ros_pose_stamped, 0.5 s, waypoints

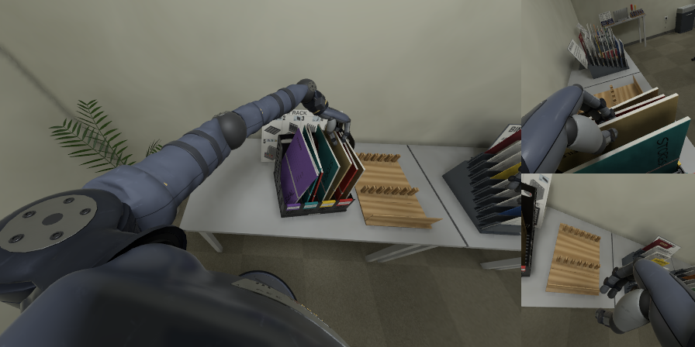R 513 -382 1247, -9 0 -100, 99 -5 -9, 22, tips 15 28 124, 23 65 125, 6 65 125, -10 40 66, -22 39 60. L 665 -23 1107, -26 -35 -90, -50 85 -18, 0, tips 14 -39 124, 24 -55 125, 5 -54 125, -10 -43 56, -22 -42 51. Base. Head 26 54. Camera 116 31 1564, 52 25 -81, 43 -90 0
right_pose: {position: {x: 0.5134, y: -0.3824, z: 1.2469}, orientation: {x: -0.725, y: -0.687, z: 0.032, w: 0.029}}
right_gripper: {position: 0.0221}
right_thumb: {thumb_x: 0.0148, thumb_y: 0.0281, thumb_z: 0.1245}
right_index: {index_x: 0.0235, index_y: 0.0649, index_z: 0.1252}
right_middle: {middle_x: 0.0063, middle_y: 0.0655, middle_z: 0.1254}
right_ring: {ring_x: -0.0097, ring_y: 0.0397, ring_z: 0.0664}
right_little: {little_x: -0.0216, little_y: 0.0391, little_z: 0.0596}
left_pose: {position: {x: 0.6652, y: -0.0225, z: 1.1065}, orientation: {x: 0.236, y: -0.946, z: 0.140, w: 0.171}}
left_gripper: {position: 0.0005}
left_thumb: {thumb_x: 0.0140, thumb_y: -0.0389, thumb_z: 0.1236}
left_index: {index_x: 0.0240, index_y: -0.0550, index_z: 0.1254}
left_middle: {middle_x: 0.0046, middle_y: -0.0538, middle_z: 0.1253}
left_ring: {ring_x: -0.0099, ring_y: -0.0427, ring_z: 0.0559}
left_little: {little_x: -0.0218, little_y: -0.0415, little_z: 0.0510}
base: {forward: 0.0000, left: 0.0000, turn_left: 0.000}
head: {pan: 0.449, tilt: 0.950}

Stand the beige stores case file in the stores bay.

right_pose: {position: {x: 0.5136, y: -0.3816, z: 1.2475}, orientation: {x: -0.725, y: -0.687, z: 0.032, w: 0.030}}
right_gripper: {position: 0.0220}
right_thumb: {thumb_x: 0.0146, thumb_y: 0.0282, thumb_z: 0.1245}
right_index: {index_x: 0.0235, index_y: 0.0641, index_z: 0.1252}
right_ring: {ring_x: -0.0097, ring_y: 0.0396, ring_z: 0.0661}
right_little: {little_x: -0.0213, little_y: 0.0392, little_z: 0.0591}
left_pose: {position: {x: 0.6652, y: -0.0230, z: 1.0773}, orientation: {x: 0.240, y: -0.945, z: 0.141, w: 0.170}}
left_gripper: {position: 0.0000}
left_thumb: {thumb_x: 0.0160, thumb_y: -0.0559, thumb_z: 0.1167}
left_index: {index_x: 0.0220, index_y: -0.0469, index_z: 0.1225}
left_middle: {middle_x: 0.0056, middle_y: -0.0437, middle_z: 0.1203}
left_ring: {ring_x: -0.0101, ring_y: -0.0430, ring_z: 0.0557}
left_little: {little_x: -0.0214, little_y: -0.0415, little_z: 0.0509}
base: {forward: 0.0000, left: 0.0000, turn_left: 0.001}
head: {pan: 0.451, tilt: 0.951}
